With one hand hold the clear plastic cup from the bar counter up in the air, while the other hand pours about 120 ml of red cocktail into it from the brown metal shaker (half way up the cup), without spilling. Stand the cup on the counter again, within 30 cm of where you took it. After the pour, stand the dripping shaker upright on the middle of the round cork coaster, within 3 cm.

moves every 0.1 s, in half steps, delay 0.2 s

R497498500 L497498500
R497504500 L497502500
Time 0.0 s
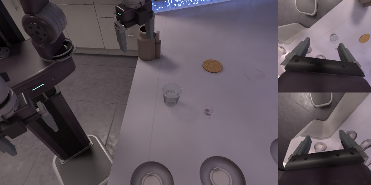C550 R427603303501600500581500559094e378501322 L493589380501600500581500559094e436492387

R497516500e500518500 L497516500e500518500
R497534500e497536500 L497532500e497536500
R497546500e500546500 L496546499e500546500
R497552500e504546498 L496552499e506544500
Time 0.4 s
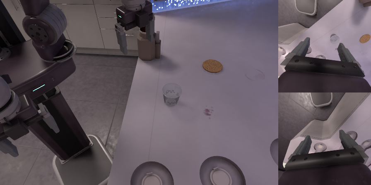C550 R427608304500600500581500559094e378505322 L493593380500600500581500559094e436496387

R497548500e504544498 L497548500e506542500
R498540499e500540500 L497540500e500540500
R496538499e500540500 L497536500e497540500
R496536499e497540500 L497534500e497540500
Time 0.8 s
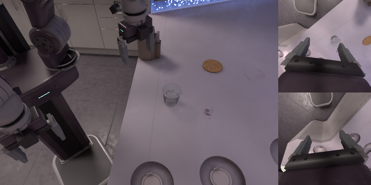C550 R427617304501600500581500559094e379512321 L493602380500600500581500559094e437503387

R497524500e492536503 L497524500e492538501
R497508500
hold
hold
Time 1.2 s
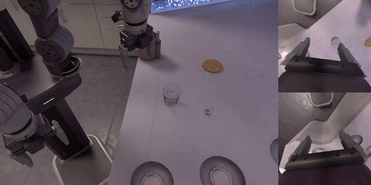C550 R427623303501600500581500559094e377521322 L493609380500600500581500559094e435513387

hold
hold
R516508503498494493500 L506502518500490494500
R533514508496490486500 L515506537499480489500
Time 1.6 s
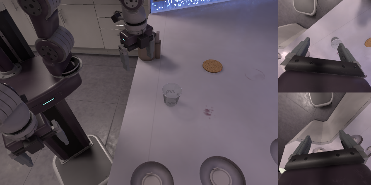C550 R427623303501600500581500559094e378521322 L493609380500600500581500559094e436512387

R548518512494486482500 L522508551499474486500
R555520516493482478500 L527510558499470483500
R561520515491482477500 L530510560501468480500
R562518517493482475500 L527508560503468479500
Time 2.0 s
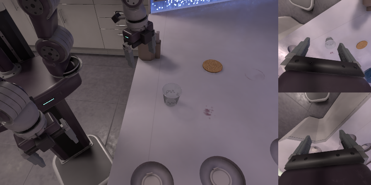C550 R436627305512599496574493567094e381523323 L498611389510600499569494572094e436513389

R562516520493482475500 L523504562501468477500
R561512521493480475500 L522502564501470477500
R561510524493480475500 L520502565503470479500
R561510527493482475500 L518500568503470479500
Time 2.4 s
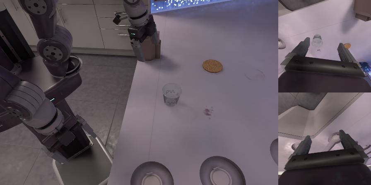C550 R450631309529595493563486577094e387526324 L504612402525597503549485586094e436513392

R563508528493482475500 L515498568503468479500
R562504530494482474500 L514496570504470477500
R560502531494482474500 L511494570504470477500
R558502531491482474500 L507490572504470477500
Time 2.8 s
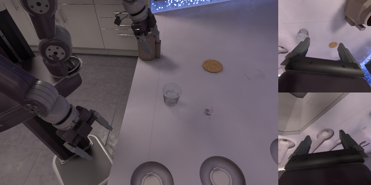C550 R464633315546588493549481585094e392530326 L508612417538592511525478594094e437513395

R556500536491482474500 L504488575507470477500
R554502541493482475500 L501486578507470477500
R552504547493478478500 L499482578505470476500
R548508552493476481500 L494480580507470477500
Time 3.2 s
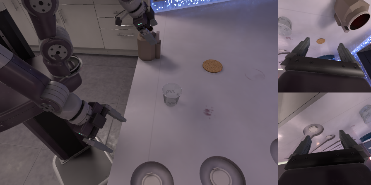C550 R476633322562579494534480592094e397535329 L510610432549584523501473596094e437514397

R544510556493476481500 L490480582508472475500
R540512558493474483500 L486478583507472474500
R535512557493474483500 L481482584502478476500
R532510554495478485500 L476486580498486477500
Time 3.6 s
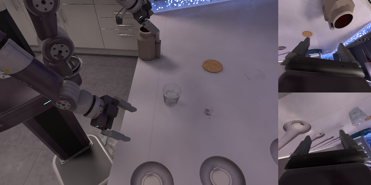C550 R486636333571570502515482597094e403541333 L509607449557574537476472593094e437514400

R529510555493478486500 L475496560494498482500
R528512556493478486500 L474512530489512491500
R528512559495476485500 L469526508484524500500
R530512563496476483500 L462536501480530504500
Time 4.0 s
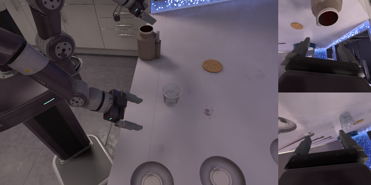C550 R494639344577563510498487599094e407547337 L505607461565568535472479594094e437515407

R530512566494476482500 L455542503482530506500
R529512567494476482500 L447550507482532508500
R526512565494476482500 L440554511484532510500
R521510561496478483500 L436558516487528509500
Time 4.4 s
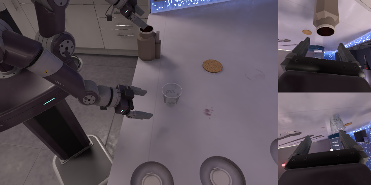C550 R501642358581555521480493598094e412556342 L496616462567574510494492599094e436519419

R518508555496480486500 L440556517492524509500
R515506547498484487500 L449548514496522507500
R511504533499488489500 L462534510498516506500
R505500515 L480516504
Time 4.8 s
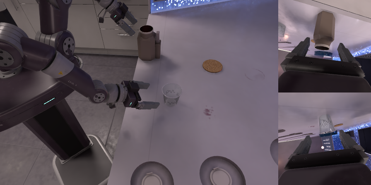C550 R506644370582548531466499594094e415563346 L484628466562578492514499599094e435526433

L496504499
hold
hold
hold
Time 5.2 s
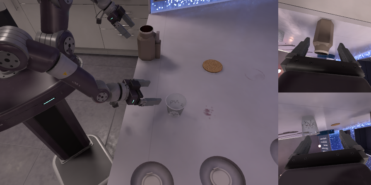C550 R506644372583545533463500593094e415565346 L482630467561579490517500599094e434527436

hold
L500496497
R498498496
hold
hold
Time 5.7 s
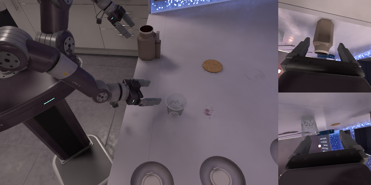C550 R506644372583545533463500593094e415565346 L482630467561579490516500599094e434527435

hold
R507500482500510500500 L505506497500500494500
R516504463500520500500 L512514495499500489500
R523508449500526500500 L518520494497500485500
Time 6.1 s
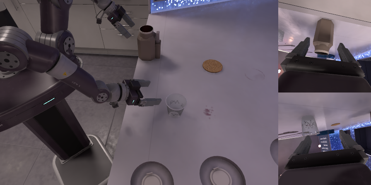C550 R507644371584545531466500594094e415565346 L482630467562578490517500599094e434528436

R530512447500530500500 L521522494497500485500
R546520463500524500500 L519524493499500483500
R557528483500514500500 L519522493499498483500
R561532497 L518520494497498485500
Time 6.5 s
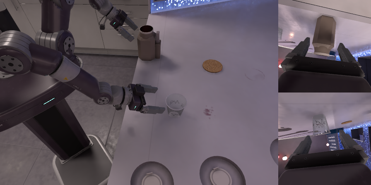C550 R514647361588545515483500599094e417570346 L487635466570570488517500599094e436534442

R558530503 L515518495496500486500
R550528503 L512514495498500487500
R541522504 L510512495499498489500
R531516503 L508510494499500492500
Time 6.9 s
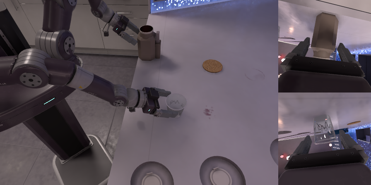C550 R526653362588546513486500599094e421582347 L490639465576563487517500599094e437539447

R521512503 L507506495500500494500
R510506501
R501502498 L500500497
hold
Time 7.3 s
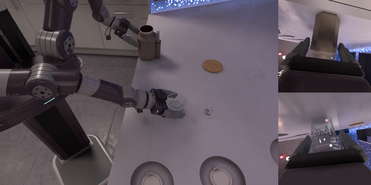C550 R533657363588546512486500599094e422596347 L492642465579559487516500599094e438543450

hold
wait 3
R497498495
L498498499
hold
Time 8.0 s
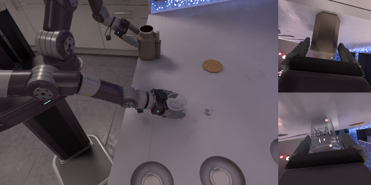C550 R533657363588545512486500599094e422596347 L492642465579559487516500599094e438543450

hold
L501500498
L504502498
L511506496
R497498497 L518512494
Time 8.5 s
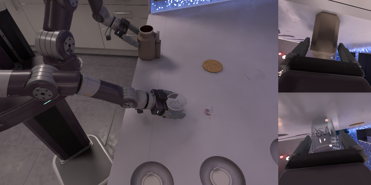C550 R533657362588545512486500599094e422596347 L492642465579559487516500599094e439543450

L521514494
L518514494
L510508495
hold
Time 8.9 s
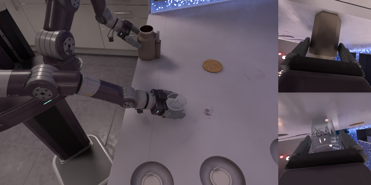C550 R533657362588545512486500599094e422596347 L496645464579559487516500599094e441545450

hold
hold
hold
hold
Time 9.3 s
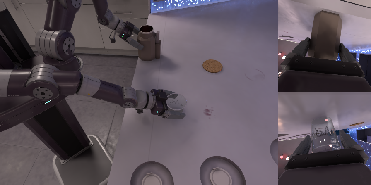C550 R533657362588545512486500599094e422596347 L497646464580559487516500599094e443546451

R497498497500500500480 L498498499498500499460
R497498497 L498498499498500499460
L500498497500500500460
L500498497500500500490
R498490499 L498488499500500500490
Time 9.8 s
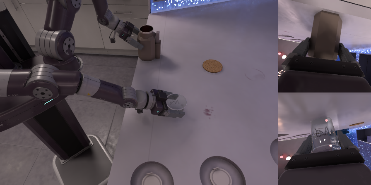C550 R533657362588545512486500599079e422596347 L497646464580559487516500599092e443546451

R498474499 L498472499500500500490
R498460496500500500495 L500458500
R497456495 L498454499
R495460496 L497456497
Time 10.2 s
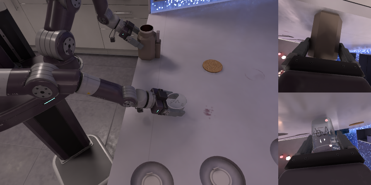C550 R533653363588545512486500599078e422591347 L498643464579560487516501599092e442543448

R497466497 L497462497
R498478499 L498474499
R500490497
hold
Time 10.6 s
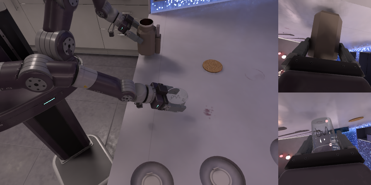C550 R533646363588546512486500599077e422585347 L497635464579560487516500599092e440537444

hold
R495498496 L498494499500500497500
hold
L496496499
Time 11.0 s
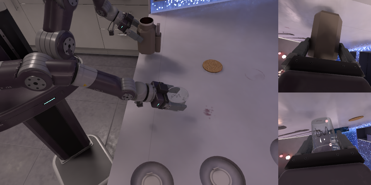C550 R533645363588546512486500599077e422585347 L498635464579560487516500599092e440537444

hold
hold
L500494497500500497500
R496496499 L502494494
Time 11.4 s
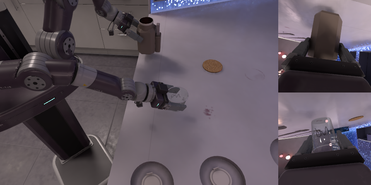C550 R533645362588546512486500599077e422585347 L497635464579559487516500599092e440538445

R491492508500498500500 L515492476507508498500
R484486518500496500500 L532488454514516496500
R481482526500494500500 L548484436518520494500
R479478530500494500500 L558480426518524494500
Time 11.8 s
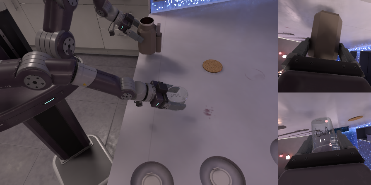C550 R532645364588546513485500599077e421583348 L500634461579559486520497598092e443536442

R477478533502494501500 L560480422519526493500
R476478534502494501500 L560480422518526492500
R477478533500494500500 L558480423518524492500
R479480530500494500500 L560478425516524490500
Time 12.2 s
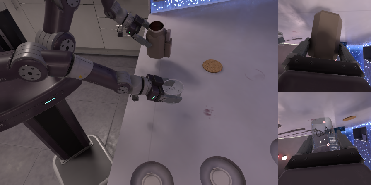C550 R528640371587546517481500598077e419576351 L513631446578559481535482592092e452533433

R482482524500496500500 L558478423518524489500
R485484521500496500500 L560478422518524489500
R486486519500496500500 L560478422515524489500
R488490514 L558478423515524486500
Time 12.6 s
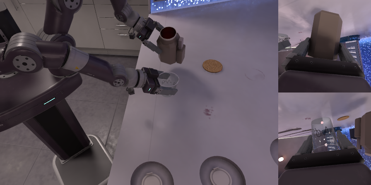C550 R524637377587546520478500598077e418572353 L524629432578558476548470583092e458532426

R493492508500498500500 L555476424516526485500
L553476424517526483500
L545476430517526480500
R496498499 L534478439518526479500
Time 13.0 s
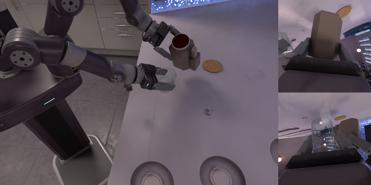C550 R523635380586546521476500597077e417570354 L539625413577555468560455566092e466532415

L522476450518524476500
L510476458517522475500
L498478469517522475500
L488480477517522475500
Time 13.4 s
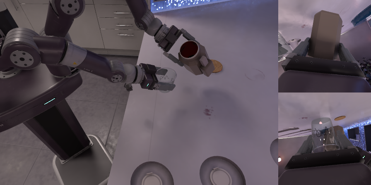C550 R523635380586546522476500597077e417570354 L546621401579548461562438548092e469533410

L484482481515520473500
L482482481515518471500
L483482480515518471500
L484484481513516469500
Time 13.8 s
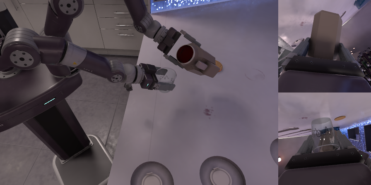C550 R523635380586546522476500597077e417570354 L544618396580538454555422530092e469534411

L488484487512512471500
L489486491511508472500
L491488492508508475500
L492490493506506481500
